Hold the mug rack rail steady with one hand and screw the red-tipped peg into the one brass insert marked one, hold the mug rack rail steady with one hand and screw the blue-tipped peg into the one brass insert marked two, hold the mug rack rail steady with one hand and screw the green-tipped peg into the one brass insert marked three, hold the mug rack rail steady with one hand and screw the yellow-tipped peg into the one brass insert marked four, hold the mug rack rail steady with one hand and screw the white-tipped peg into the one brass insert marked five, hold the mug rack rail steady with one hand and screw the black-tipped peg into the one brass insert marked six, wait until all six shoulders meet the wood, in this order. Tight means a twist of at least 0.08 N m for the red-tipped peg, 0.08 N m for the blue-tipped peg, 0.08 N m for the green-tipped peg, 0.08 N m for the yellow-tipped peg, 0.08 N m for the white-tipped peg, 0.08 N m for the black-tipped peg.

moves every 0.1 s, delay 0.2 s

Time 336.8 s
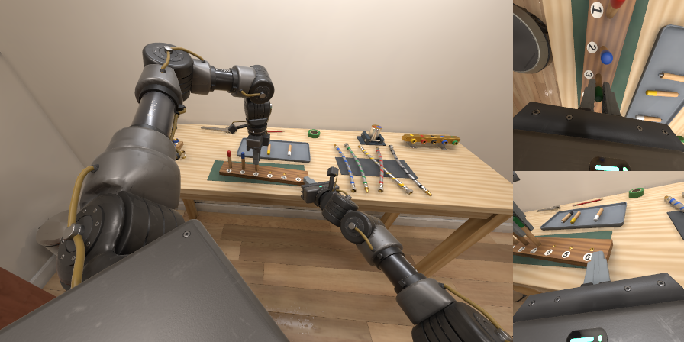C541 R544627384482533593598500519000e573597259 L499619400500600500536500593013e448532372

L501501501500556500500
L501501501500556500500e499501500
L501501501500556500500
L501501501500557500500
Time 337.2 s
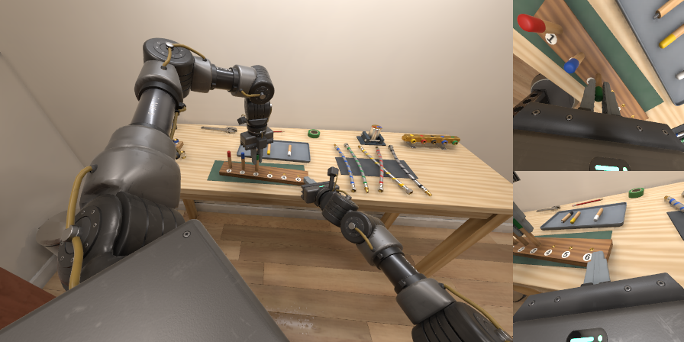C541 R544627384482533593598500519000e573597259 L499619400500600500593500536013e448530371

L501501501500557500500e499501500
L501501501500556500500
L500501501500556500500
L500501501500557500500e498501500
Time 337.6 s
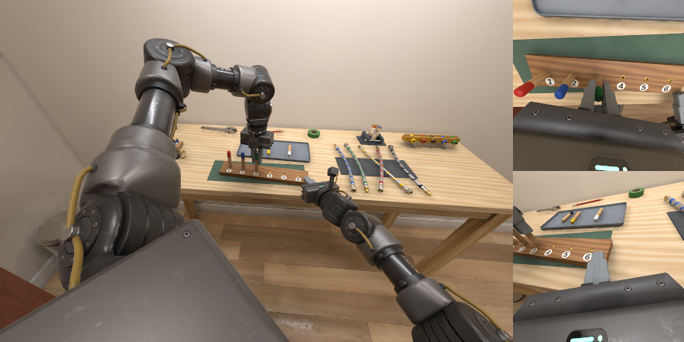C541 R544627384482533593598500519000e573597259 L499619400500600500594500465013e448531371

L500501501500556500500
L500501501500556500500
L501501501500556500500e499501500
L500501501500557500500
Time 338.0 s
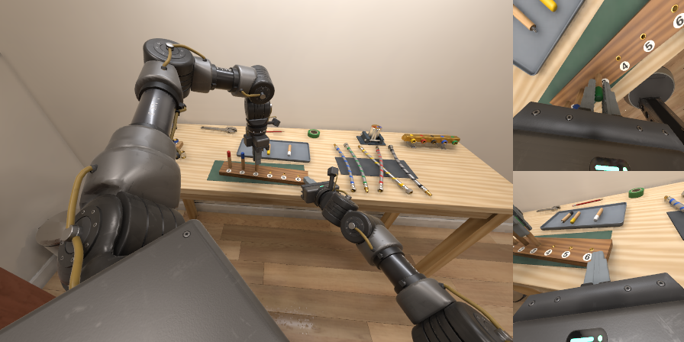C541 R544627384482533593598500519000e573597259 L499619400500600500527500404013e448531371

L500501501500557500500
L500501501500557500500
L500501501500556500500e500499500
L500501501500552500500e499504501
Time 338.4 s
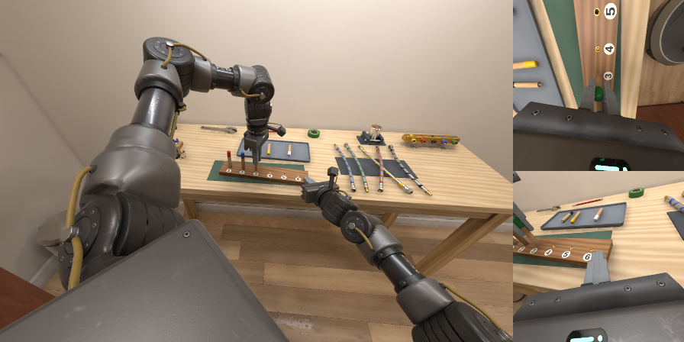C541 R544627384482533593598500519000e573597259 L499619400500600500447500415013e448530371

L500501501500533500500
L500501501500512500500
hold
L501501501500500500500
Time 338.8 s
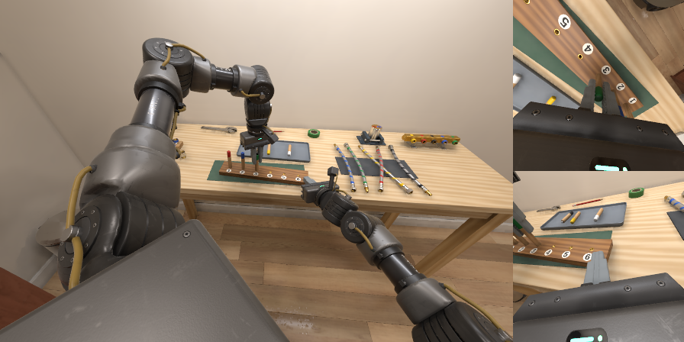C541 R544627384482533593598500519000e573597259 L499619399500600500409500459013e448530371

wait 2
L500501501500500500514
L500501501500495500510
L500501501500476500500
L501501501500456500500
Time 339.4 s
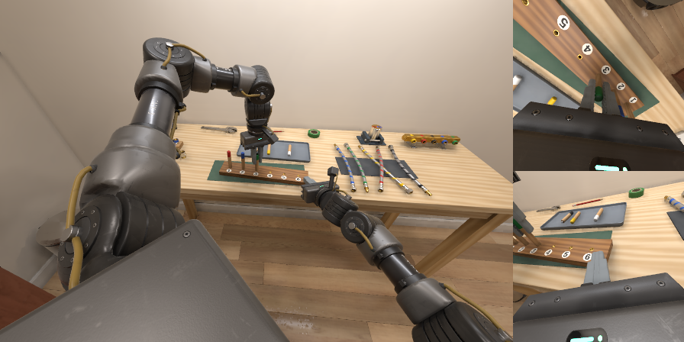C541 R544627384482533593598500519000e573597259 L499619399500600500408500461013e448530371

L501501501500446500500
L501500501500444500500
L500500501500443500500
L500501501500443500500e498505501
